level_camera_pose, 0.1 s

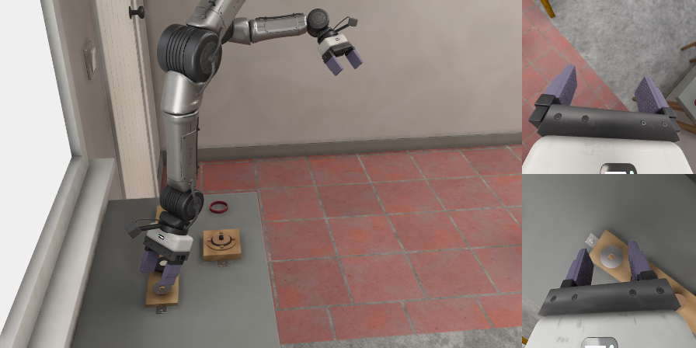R -240 845 1004, -33 86 -39, -76 0 65, 57. L 268 647 1772, 52 64 -56, -69 -6 -72, 94. Base. Camera 911, -1 51 86, 100 1 0
R440711501467586461424500565057 L567662693552564444431494428094 B500500500

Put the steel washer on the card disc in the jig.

R439713500467586460424501565057
